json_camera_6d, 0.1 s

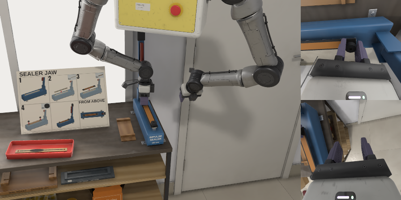R 182 -14 1722, -15 43 89, 98 -8 20, 52. L -31 5 1776, -3 87 49, 2 -49 87, 27. Base. Camera 979, 3 -87 -49
{"right": {"position": [0.182, -0.014, 1.722], "rotation": [-0.162, -0.898, 0.409, 0.975, -0.082, 0.205], "gripper": 0.052}, "left": {"position": [-0.031, 0.005, 1.776], "rotation": [-0.999, -0.038, 0.005, 0.023, -0.487, 0.873], "gripper": 0.027}, "base": [0.000, 0.000, 0.000]}

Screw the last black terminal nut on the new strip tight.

{"right": {"position": [0.183, -0.014, 1.722], "rotation": [-0.162, -0.898, 0.409, 0.975, -0.083, 0.205], "gripper": 0.052}, "left": {"position": [-0.027, 0.005, 1.776], "rotation": [-0.892, -0.245, 0.380, 0.451, -0.424, 0.785], "gripper": 0.016}, "base": [0.000, 0.000, 0.000]}
